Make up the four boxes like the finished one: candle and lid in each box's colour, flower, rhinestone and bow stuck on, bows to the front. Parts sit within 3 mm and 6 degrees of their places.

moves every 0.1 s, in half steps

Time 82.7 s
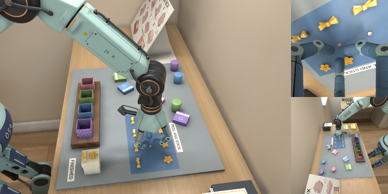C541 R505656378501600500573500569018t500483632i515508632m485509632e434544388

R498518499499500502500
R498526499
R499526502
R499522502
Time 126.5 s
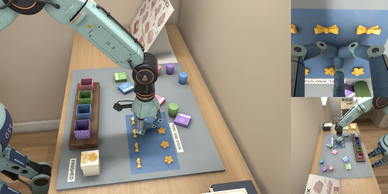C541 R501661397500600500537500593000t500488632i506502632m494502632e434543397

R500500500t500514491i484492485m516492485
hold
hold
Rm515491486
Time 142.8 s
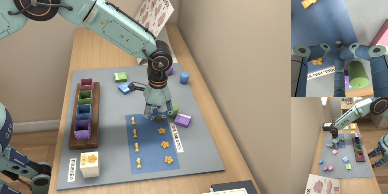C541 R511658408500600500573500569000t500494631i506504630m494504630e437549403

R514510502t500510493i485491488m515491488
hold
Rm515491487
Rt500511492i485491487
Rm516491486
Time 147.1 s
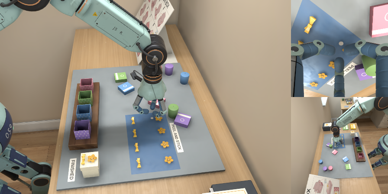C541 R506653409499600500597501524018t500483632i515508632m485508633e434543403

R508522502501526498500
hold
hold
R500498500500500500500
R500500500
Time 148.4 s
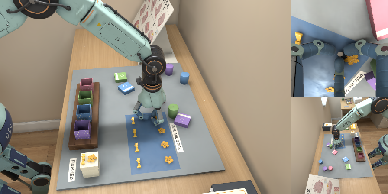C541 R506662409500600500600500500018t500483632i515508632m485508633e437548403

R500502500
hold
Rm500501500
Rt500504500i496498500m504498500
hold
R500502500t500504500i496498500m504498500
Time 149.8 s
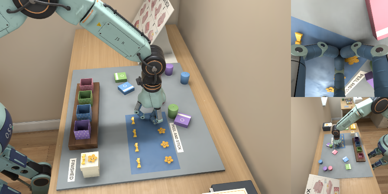C541 R506662409500600500600500500004t500489631i509505631m492505631e436548403

R500490500
R500488500t500502499
R500492500m502499499
hold
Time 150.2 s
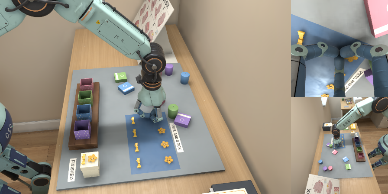C541 R506660409500600500600500500004t500490632i509505632m491505633e436547403

hold
R510484528500504500500
R517472558500508500500
R519470576500510500500
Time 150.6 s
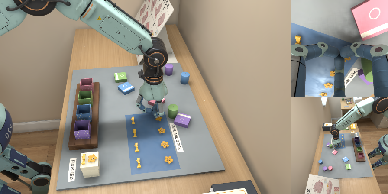C541 R508657415500600500600500497004t500490632i509505632m491505633e436547406

R519478571500510500500
R514494549500508500500
R504508520
R501508504
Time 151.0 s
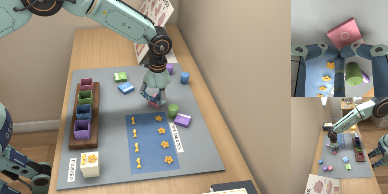C541 R510655425500600500600500491004t500490632i509505632m491505633e436550411

Ri499499499m502498497
hold
hold
R500506500
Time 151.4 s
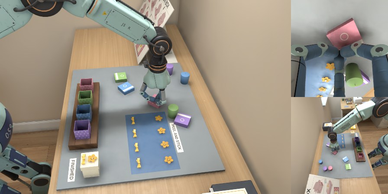C541 R511655426500600500600500491004t500490632i509505632m492504631e436550411

R500512500
R500512500
R500510500i498498499m502500500
hold
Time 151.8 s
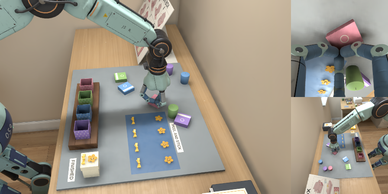C541 R511657426500600500600500491004t500490632i509505632m492504631e437551412

R500504500
hold
hold
Rt500501499m501499499
Rt500501500i499500500
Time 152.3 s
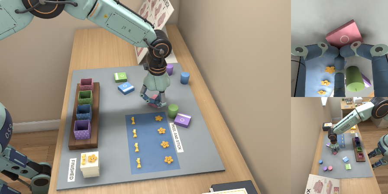C541 R511658426500600500600500491004t500490632i509504632m492505632e437551412

Rt500499500i501501500m499501500
Rt500497500i503502500m497502500
Rt500494500i505503500m495503500
R500500500t500495500
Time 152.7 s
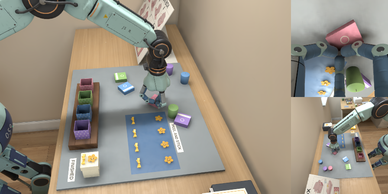C541 R511658426500600500600500491009t500487632i512506632m489506632e437552412

hold
Rt500499501i502502501m498501501
Rt500499501
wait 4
R499500497
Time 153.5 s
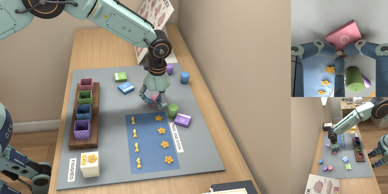C541 R510658426500600500600500491017t500483633i515508633m486508633e437551412

R496500494
R496500494
R496500494
R496500494
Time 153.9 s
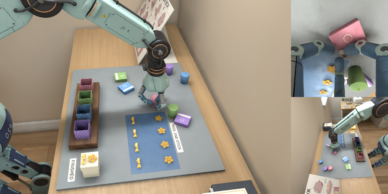C541 R510658424500600500600500491017t500483633i515508633m486508633e437550411

R496500494
R496500494
R496500494
R496500492
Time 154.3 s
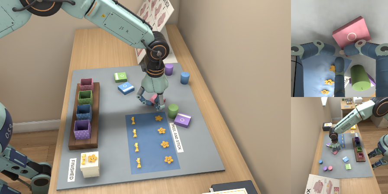C541 R509658423500600500600500491017t500483633i515508633m486508633e436549410

R498498493
R497494495
R497488497
R498486499
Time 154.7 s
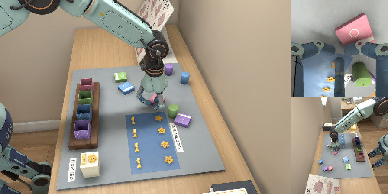C541 R508656422500600500600500491017t500483633i515508633m486508633e436548410

R500488500
R500492500
hold
hold
hold
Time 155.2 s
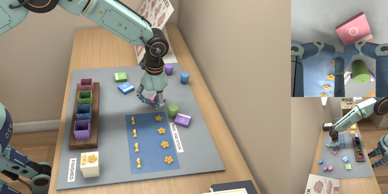C541 R508655422500600500600500491017t500483633i515508633m486508633e435547410

R489502494
R478506489
R478514489
R484524491
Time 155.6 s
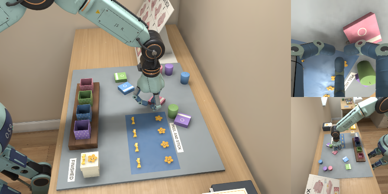C541 R504656420500600500600500491017t500483633i515508633m486508633e434545409

R493524496
R498520499
R505512510
R511510518
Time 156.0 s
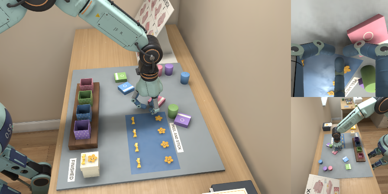C541 R504659420500600500600500491015t500483633i512507630m486508633e435546409

R517508526
R522506530i505503505
R518508527i506504506
R515506524i508505507
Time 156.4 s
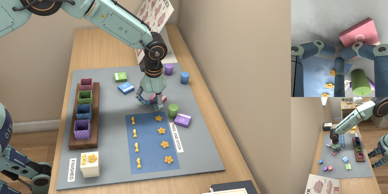C541 R508659426500600500600500491013t500483633i509506628m486508633e436550412

R506496513i509505508
R498484499i510505508
R490468484i509504506
R486456479i503501501
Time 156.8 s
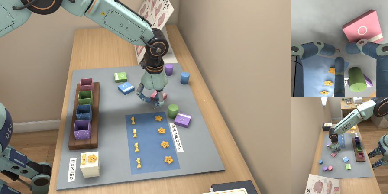C541 R508657426500600500600500491019t500483633i517510635m486508633e435548411

R488468486i498498498
R496490494i496497497
Ri496498497
hold
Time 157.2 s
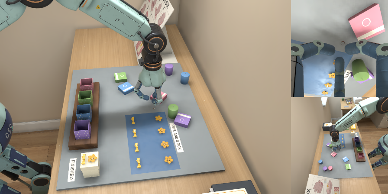C541 R506652424500600500600500491018t500483633i516509634m486508633e433544410

hold
R500496500
R500492500
R500488500
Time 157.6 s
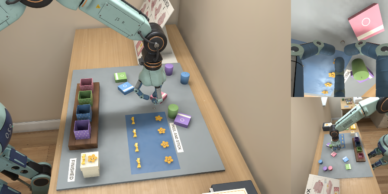C541 R506651424500600500600500491018t500483633i515509633m486508633e433544410

R500488500
hold
R500498500
hold
hold
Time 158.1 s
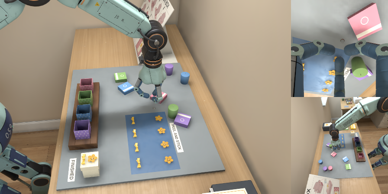C541 R506649424500600500600500491018t500483633i515509633m486508633e433543410

Rt500497502i502501502m497502502
Rt500484511i514508511m485508511
Rt500461517i534520517m465520517
Rt500445512i549528512m451528512
Rt500455504i544525503m456526503
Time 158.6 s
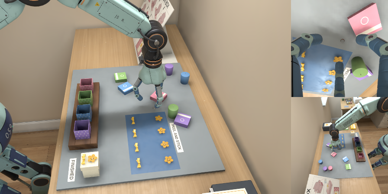C541 R506649424500600500600500491086t500448650i544525650m456525649e433543410

Rt500470497
Rm488507497
hold
hold
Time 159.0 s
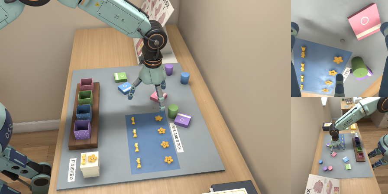C541 R506649424500600500600500491142t500419647i571541647m429541647e433543410

R508486496t500512500i490494500m510494500
R521472488t500513500
R549460472499500497500t500512500i490494500m510494500
R574462459t500507499i491495499m509495499
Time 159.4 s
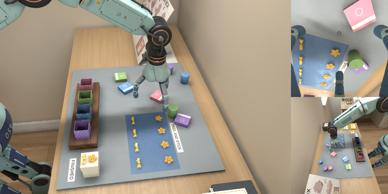C541 R512644421501600500600499491124t500431647i561535647m439535647e434544409

R577478458499500497500t500505500i490495500m510494500
R562502464499500497500t500505500i490495500m510494500
R538518479t500506500i490494500m510494500
R518526489t500507500i490494500m510494500
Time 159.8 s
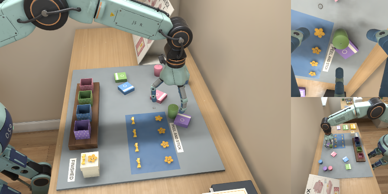C541 R525643413501600499600498491102t500437647i550529647m450529647e441557405

R505518497t500508500i490494500m510494500
Rt500508500i490494500m510494500
Rt500508500i490494500m510494500
Rt500508500i490494500m510494500
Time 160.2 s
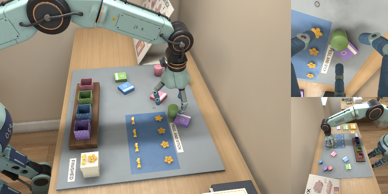C541 R526645413502600499600498491078t500447647i538522647m462522647e441559405

Rt500508500i496497500m505498500
Rt500511500i495497500m505498500
Rt500512500
Rt500503499i494497498m506496498
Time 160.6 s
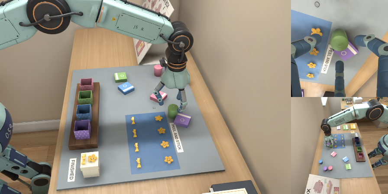C541 R526645413502600499600498491060t500459647i532518647m468519647e441559405

Rt500502500i499500500m501499500
Rt500507499i492496498m508495498
Rt500518496i482490494m518490494
Rt500501500i499500500m500499500
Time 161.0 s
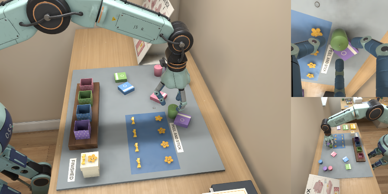C541 R526645413502600499600498491049t500464646i527516646m473516646e441559405

Rt500497501i507504502m493504502
hold
hold
R500508500498500499500
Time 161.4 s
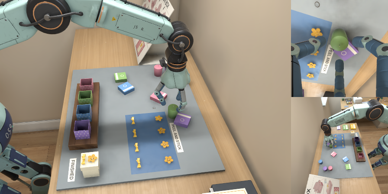C541 R526645413502600499600498491053t500465647i530517647m470517647e441559405

R499518502
R499526502
R502526501
R500522500
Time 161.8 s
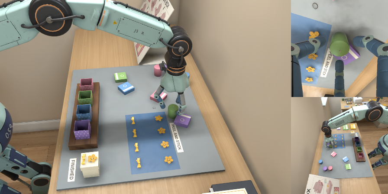C541 R526650413502600498600498491054t500465647i530518647m470517647e442561406

R500516500
hold
hold
hold
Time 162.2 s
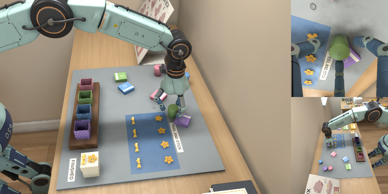C541 R526652413502600498600498491054t500465647i530518647m470517647e442562406

hold
Rt500505500i496497500m504497500
hold
Rt500505500i496497500m505497500
Rt500505500i495497500m505498500
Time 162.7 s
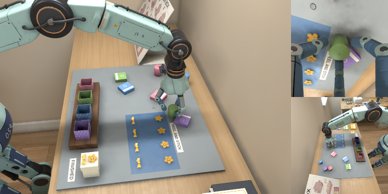C541 R526652413502600498600498491045t500470647i527515647m474515647e442562406

Rt500505500i495498500m505498500
Rt500505500i495498500m505498500
Rt500505500i495498500m504497500
Rt500505500i496497500m505497500
Rt500501499i498499499m502498499
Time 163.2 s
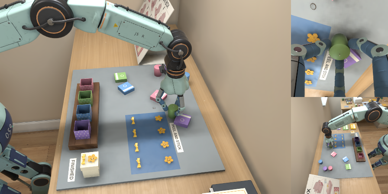C541 R526652413502600498600498491034t500475647i522513647m478513647e442562406

Rt500504498i494496497m506496497
Rt500505497i493495496m508495496
Rt500506498i493496497m507496497
R500500500
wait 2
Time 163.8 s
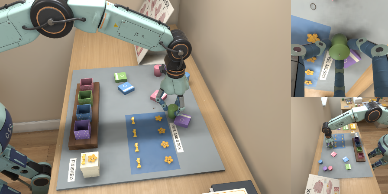C541 R526652413502600498600498491033t500475646i521512646m479512646e442562406

R498482499
R493464502
R471460505
R442464508
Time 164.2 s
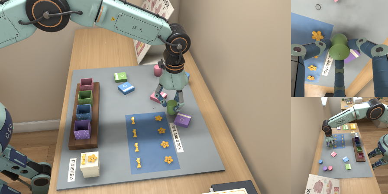C541 R523646414502600498600497492033t500475646i521512646m479512646e440555406

R413468514
R389472516
R380474520
R378474519
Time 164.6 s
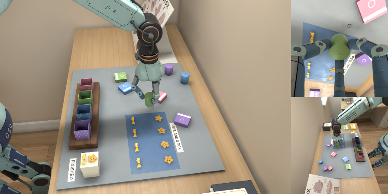C541 R501640417503600498600497492033t500475646i521512646m479512646e426533407

R378474519499500502500
R378474519
R378474519
R378474519
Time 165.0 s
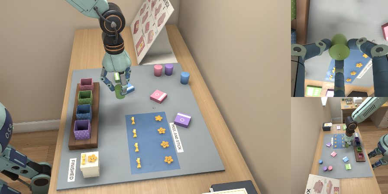C541 R474634421504600498600496492033t500475646i521512646m479512646e408516408

R380476520
R384480519
R409492514
R440504510
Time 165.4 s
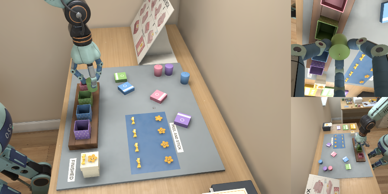C541 R450631425504600497600496492033t500475646i521512646m479512646e391506407

R471510505
R489510503
hold
hold
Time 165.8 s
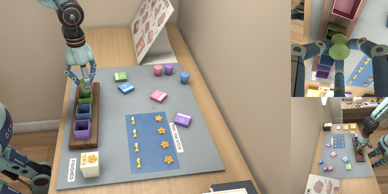C541 R446633425503600497600497492033t500475646i521512646m479512646e390506407

R502500501
hold
hold
R500500500
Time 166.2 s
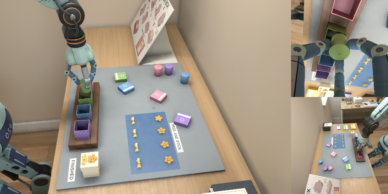C541 R447633426502600497600497492033t500475646i521512646m479512646e390506407

R497502497
R494506494
R492508491
R491508489
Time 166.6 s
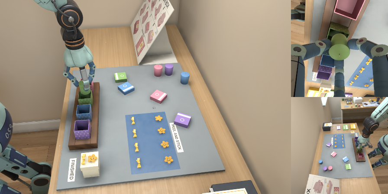C541 R445634424502600498600497492033t500475646i521512646m479512646e390506407

R492512491
R497520497
R500528500
R500528500
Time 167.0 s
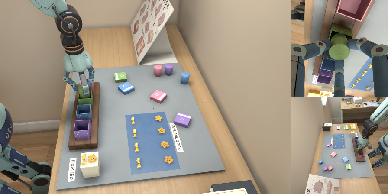C541 R445639423502600497600497492033t500475646i521512646m479512646e393507407

R500524500i495496498m507497497
R498518499
R500510500
hold
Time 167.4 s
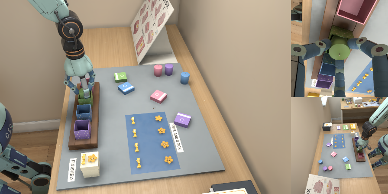C541 R445642423502600497600497492033t500475646i522512646m479513646e395509408

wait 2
Rt500503499i497498499m503498499
Rt500499500i499500500m500500501
Rt500498500i502501500m498501500
Rt500496500i504502500m497502500
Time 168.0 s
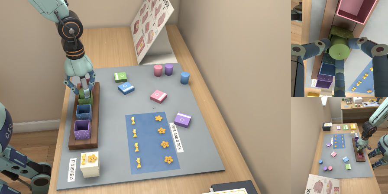C541 R445642423502600497600497492036t500473647i523513647m478513647e396509408

Rt500493500i506504500m494503499
Rt500495500
Rm496502500
Ri501501500
hold
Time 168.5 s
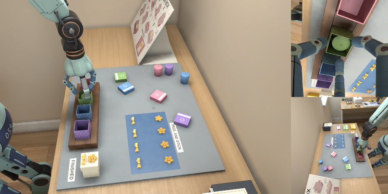C541 R445642423502600497600497492048t500468647i528516647m473516646e395509408

hold
R500474500501500503500
R500450500503500503500
R501442498503500503500
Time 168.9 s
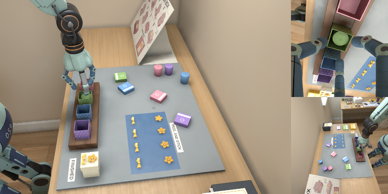C541 R444635423501600499600499492048t500468647i528516647m473516646e392507407

R501450498503500503500
R502470501
hold
R500500500
hold
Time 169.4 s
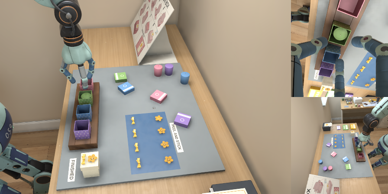C541 R445630423500600500600500492048t500468647i528516647m473516646e387505405

hold
B500503500
B500509500
B501515500
B501521500
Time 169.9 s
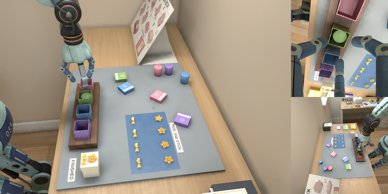C541 R444630426500600500600500492048t500468647i528516647m473516646e387505408

B502526500
B502530500
B502532500
B502534500
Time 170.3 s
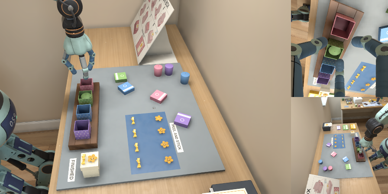C541 R443630439500600500600500492048t500468647i528516647m473516646e385505420

B502535500
B502534500
B502534500
B501531500
